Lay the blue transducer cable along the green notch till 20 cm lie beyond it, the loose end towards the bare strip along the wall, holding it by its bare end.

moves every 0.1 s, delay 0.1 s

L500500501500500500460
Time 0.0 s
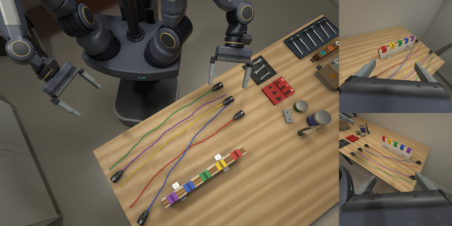C572 R438673317568560458461482410111e382603409 L555677332490557418401494508110e505600412

L504502503501497500460
R500499501 L511507506503492500460
L516511508505487499460
L519513510506483500460
L520514512506482500460
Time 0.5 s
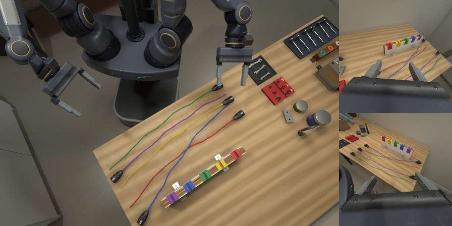C572 R438672317568560458461482410111e382603410 L560680334501561421400495494070e504600411

L519514512506482500460
L517514512506481501500
L516514511505481501500
L515514511505481501500
L514515511505482501500
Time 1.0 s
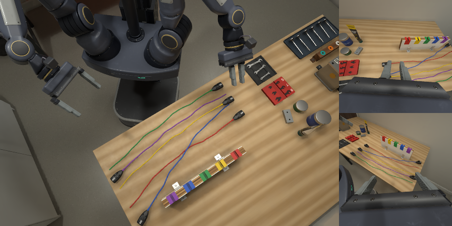C572 R438672317568560458461482410111e382603410 L570688340526569432408496461023e500599408

L512515510504482502500
L510515509503481502500
L509514508503481501500
L508515508503482501500
L507515506502482501500
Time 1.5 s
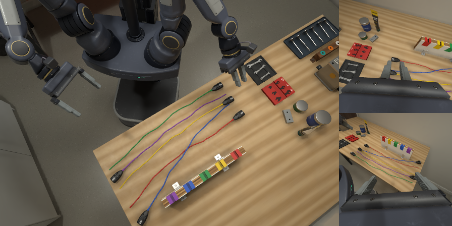C572 R438672317568560458461482410111e382603410 L576696344544574450427497432023e501599403

L505515505501481501500
L503515504501481501500
L502515502501481501500
L501516501501481500500
L500516500500481500500
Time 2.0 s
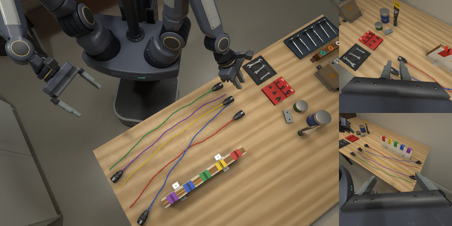C572 R438672317568560458461482410111e382603410 L578705346557576469455498411023e510598398

L499516498500481500500
L498516497500481499500
L497517496500481499500
L496516495500481498500
L495516494501481498500
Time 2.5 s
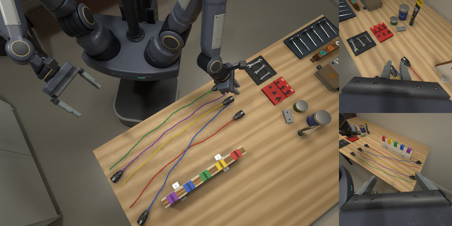C572 R438672317568560458461482410111e382603410 L577714344565576491489498401023e536602392

L493516493501482497500
L491517492501481497500
L490517491501481496500e541542458
L488516490502482496500
L487516488502482496500
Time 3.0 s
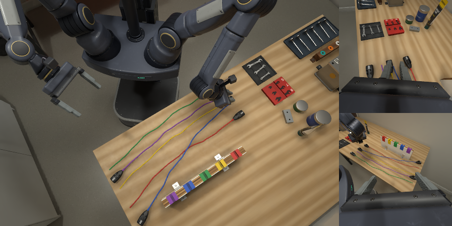C572 R438672317568560458461482410111e382603410 L572723339568572516524499403023e563620373

L485516487502482496500
L483517486502481495500
L484514487502484496500
L487511490502488497500e492518471
L491506494502492498500e486503479
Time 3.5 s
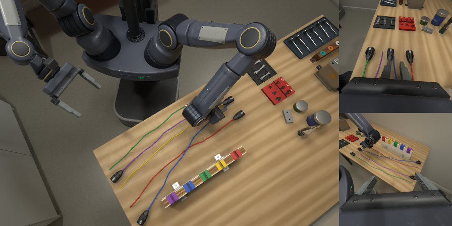C572 R438673316568560458461482410111e382603410 L564731332564566539553500415023e568639351

L494503496501495499500e485496486
Le490495493
hold
L500499500
hold
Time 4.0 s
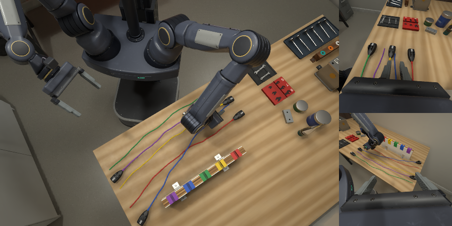C572 R438672317568560458461482410111e382602410 L562733331562564544558500419023e563639344

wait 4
L499499502
hold
hold
L501501502500500500495
L506508505e497499498
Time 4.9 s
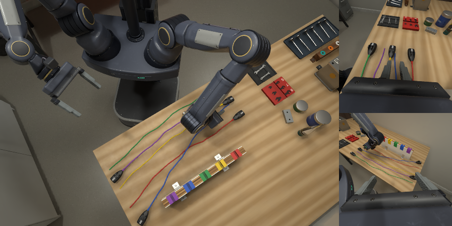C572 R438672317568560458461482410111e382602410 L562733331562565544558500418023e563639344

L511516509e493499495
L512519509500500499500e489498491
L511519507e486498487
L508517505e484498486
L504514504e483499487
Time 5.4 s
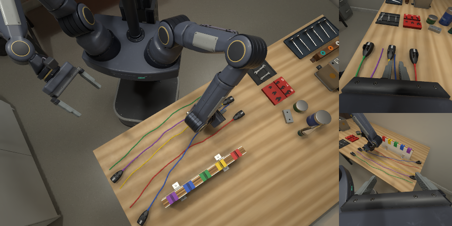C572 R438672317568560458461482410111e382603410 L567741334563564545558500419018e558638341

L502513503e482500486
L501511502e483500487
L501506501e489500492
L500502501
hold
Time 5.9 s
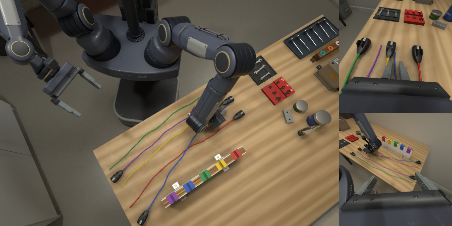C572 R438673317568560458461482410111e382603410 L568747335563564545558500419018e550638334

L500500501500499500482
hold
hold
hold
hold
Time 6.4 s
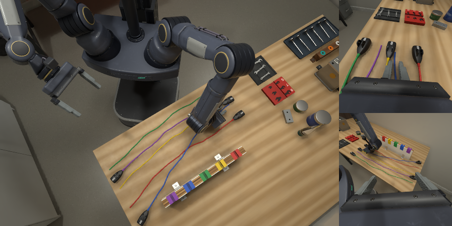C572 R438673317568560458461482410111e382603410 L568747335562564545559500419010e550638334

hold
L500500501
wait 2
L499486500
L497471499501501499500
L494458497501502498500
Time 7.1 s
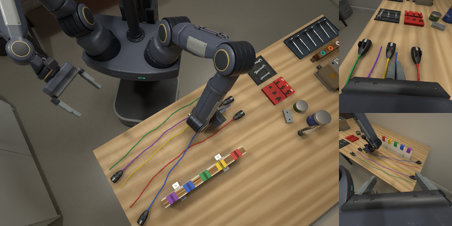C572 R438673316568560459461482410111e382603410 L568744334563564545559500419003e550637335

L492452495502502497500
L488449492502505497500
L483450488501509498500
L478453484501513499500
L475455480501516499500
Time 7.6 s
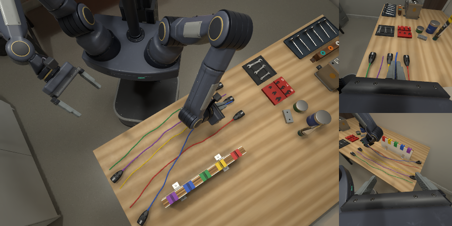C572 R438673317568560458461482410111e382603410 L562719330570560539549499413003e543621346

L473457479500518499500e490483518
L473457478500518499500
L474460478500518499500
L475464477500519499500
L477470476499519498500
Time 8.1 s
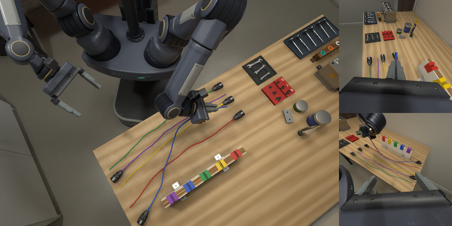C572 R438673317568560458461482410111e382602410 L547697318579559514518499402003e538612356

L480478475499518497500
L482485473499518496500
L485491473499519496500
L488497473498518496500
L490502473498518496500
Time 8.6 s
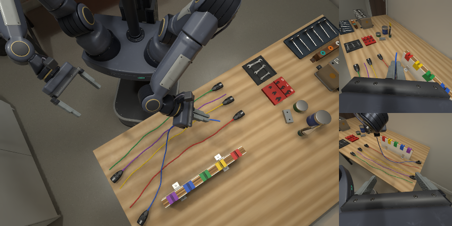C572 R438673316568560458461482410111e382602410 L538688304583554486484498401003e534610358

L491507471497519495500
L493511471497518495500
L494515470497518495500
L496519470497518494500
L498522471497518494500e501516478
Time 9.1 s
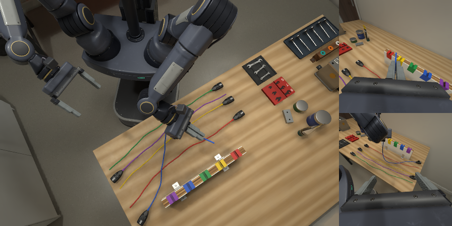C572 R438673317568560458461482410111e382602410 L533693288578545457453497412003e532613351

L499524470496518494500
L500526470496517494500
L499526472497516494500
L499521478497513495500
L500514486498509497500
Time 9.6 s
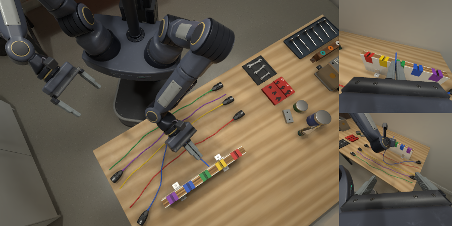C572 R438673317568560458461482410111e382602410 L532707272565534432428499430003e531622339

L501508493499506498500
L501503497499503499500
L500501499
hold
hold
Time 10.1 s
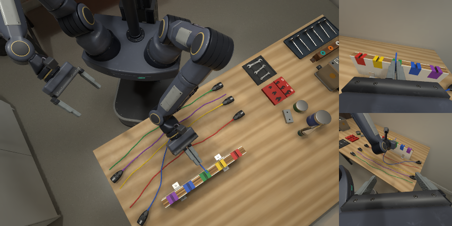C572 R438672317568560458461482410111e382602410 L532710268561531427423499436003e532626335

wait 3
L505505495499500499500
L509510488498500498500
L511512484498500498500
L510509485498500498500
L510505486500500499500
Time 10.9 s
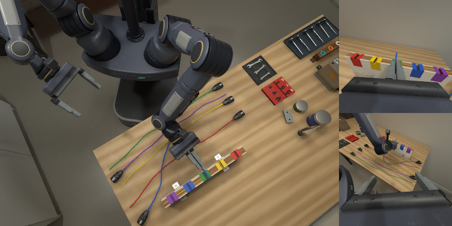C572 R438673316568560458461482410111e382602410 L535714264562528426423500436003e532630331

L510502486
L510501486501500501500
L510501486502500502500
L510502485504501504500
L511503484506501506500
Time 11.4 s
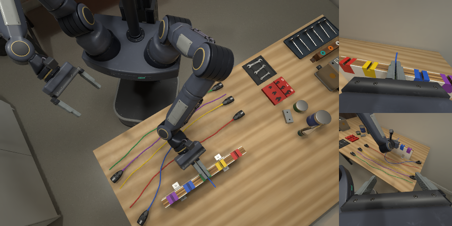C572 R438673317568560458461482410111e382602410 L540716256562529427423501436003e534633330

L511504483508501507500
L512505483509502508500
L513506480510502509500
L514507478511501509500
L516508474511501509500
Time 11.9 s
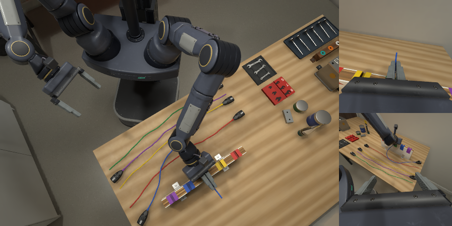C572 R438672317568560458461482410111e382602410 L546719246555548432422500437003e538632332

L517510471510501509500
L515513471507501507500
L512515472505500505500
L510517474504499503500
L508518475503498502500
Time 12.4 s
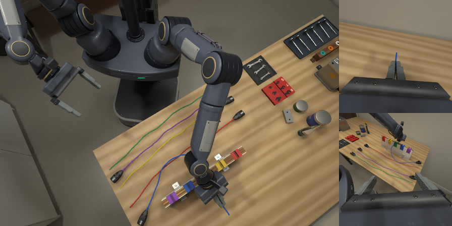C572 R438672317568560458461482410111e382602410 L554725230547565441422500438003e541641327

L507517480502498502500
L506513484502499501500
L503507491
L500502497500500500500
hold
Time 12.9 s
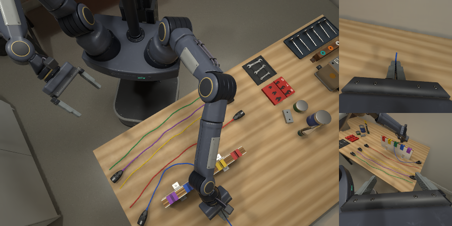C572 R438673316568560458461482410111e382602410 L558733220546570445423501436003e540655320

hold
hold
L500498502500500500537
hold
L500499501
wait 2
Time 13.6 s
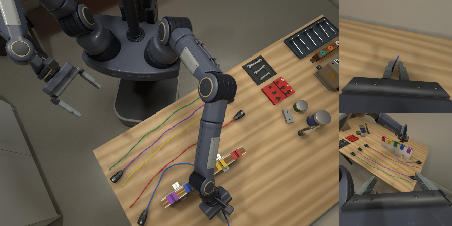C572 R438672317568560458461482410111e382602410 L558733220546570445423500436022e540655320

hold
L498491503500500500540
L497478505500500500540
L495462508499501500540
L494452511499502500540
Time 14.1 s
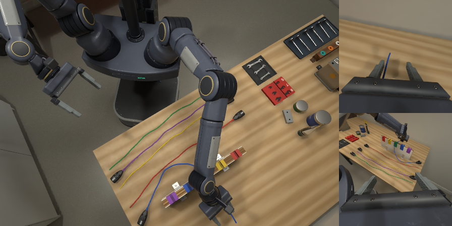C572 R438673316568560458461482410111e382602410 L557730220546570445423500436069e540652322

L493449517500502500530
L493450524500503499500
L493458533499503499500
L493466542498503499500
L494474548498503498500
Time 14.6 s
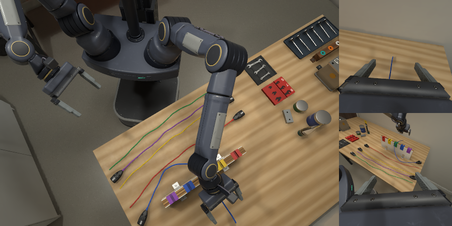C572 R438673317568560459461482410111e382602410 L554705231544568441420500440110e543632335

L494480552497503498500
L494484553497503498500
L494485554497503498500
L495488546498503498500
L496491535
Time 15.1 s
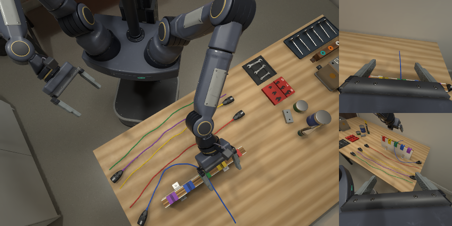C572 R438672317568560459461482410111e382602410 L551694257543563435417499445110e544614358

L498495521500501499500
L499497512
L500499506500500500500
L500499503
hold
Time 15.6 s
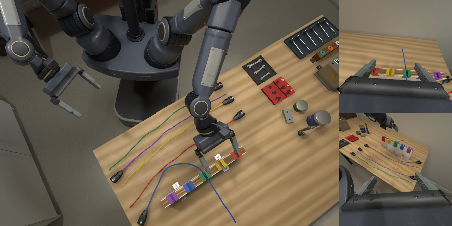C572 R438673316568560458461482410111e382602409 L550691268542562433415500447110e543609368

hold
hold
hold
hold
hold
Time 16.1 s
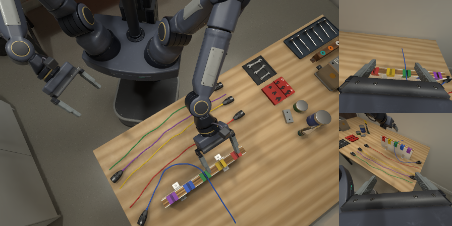C572 R438673317568560458461482410111e382602410 L550691268542562433415500447110e543609368

hold
hold
hold
hold
hold
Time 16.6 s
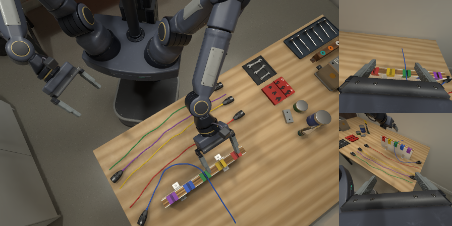C572 R438673317568560458461482410111e382602410 L550691268542562433415500447110e543609368

done
